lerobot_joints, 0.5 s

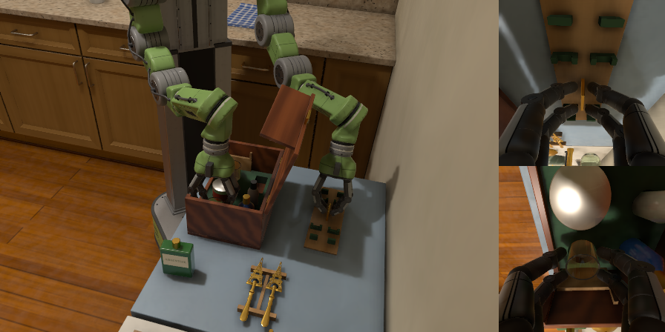R joints -4 -3 54 60 125 132 85, 557 -198 853, 13 -11 -99, 66 75 0, 40, tips 19 -28 147, 18 28 147, -18 29 147, -18 -29 147. L joints -5 19 31 51 45 -101 -97, 660 90 816, 27 -26 -93, 69 73 0, 11, tips 18 14 146, 18 -13 146, -18 -12 146, -18 13 146. Torso joints 681. Base. Camera 1282 -488 1570, -70 38 -61, 45 89 3
{"right_j1.pos": -3.6, "right_j2.pos": -2.9, "right_j3.pos": 54.5, "right_j4.pos": 60.1, "right_j5.pos": 125.0, "right_j6.pos": 131.5, "right_j7.pos": 84.6, "right_grip.pos": 32, "right_thumb_x.pos": 19.1, "right_thumb_y.pos": -28.0, "right_thumb_z.pos": 147.1, "right_index_x.pos": 18.4, "right_index_y.pos": 27.9, "right_index_z.pos": 146.7, "right_middle_x.pos": -18.4, "right_middle_y.pos": 29.5, "right_middle_z.pos": 146.7, "right_ring_x.pos": -18.4, "right_ring_y.pos": -28.8, "right_ring_z.pos": 146.6, "left_j1.pos": -4.9, "left_j2.pos": 19.0, "left_j3.pos": 30.8, "left_j4.pos": 51.4, "left_j5.pos": 44.7, "left_j6.pos": -101.1, "left_j7.pos": -96.5, "left_grip.pos": 9, "left_thumb_x.pos": 18.3, "left_thumb_y.pos": 14.0, "left_thumb_z.pos": 146.3, "left_index_x.pos": 18.4, "left_index_y.pos": -13.0, "left_index_z.pos": 145.6, "left_middle_x.pos": -18.4, "left_middle_y.pos": -12.5, "left_middle_z.pos": 145.7, "left_ring_x.pos": -18.4, "left_ring_y.pos": 12.7, "left_ring_z.pos": 145.9, "t1.pos": 681.0, "forward.pos": 0.0, "left.pos": 0.0, "turn_left.pos": 0.0}

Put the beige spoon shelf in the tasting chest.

{"right_j1.pos": -1.2, "right_j2.pos": -5.9, "right_j3.pos": 67.9, "right_j4.pos": 56.7, "right_j5.pos": 115.8, "right_j6.pos": 146.3, "right_j7.pos": 73.9, "right_grip.pos": 37, "right_thumb_x.pos": 18.5, "right_thumb_y.pos": -31.4, "right_thumb_z.pos": 147.0, "right_index_x.pos": 18.4, "right_index_y.pos": 31.4, "right_index_z.pos": 146.7, "right_middle_x.pos": -18.4, "right_middle_y.pos": 31.9, "right_middle_z.pos": 146.7, "right_ring_x.pos": -18.4, "right_ring_y.pos": -31.3, "right_ring_z.pos": 146.5, "left_j1.pos": -5.0, "left_j2.pos": 18.8, "left_j3.pos": 30.9, "left_j4.pos": 51.6, "left_j5.pos": 44.6, "left_j6.pos": -101.0, "left_j7.pos": -96.5, "left_grip.pos": 12, "left_thumb_x.pos": 18.3, "left_thumb_y.pos": 15.4, "left_thumb_z.pos": 146.8, "left_index_x.pos": 18.4, "left_index_y.pos": -15.2, "left_index_z.pos": 146.9, "left_middle_x.pos": -18.4, "left_middle_y.pos": -15.2, "left_middle_z.pos": 146.5, "left_ring_x.pos": -18.4, "left_ring_y.pos": 15.9, "left_ring_z.pos": 146.3, "t1.pos": 681.0, "forward.pos": 0.2, "left.pos": -0.1, "turn_left.pos": 0.0}
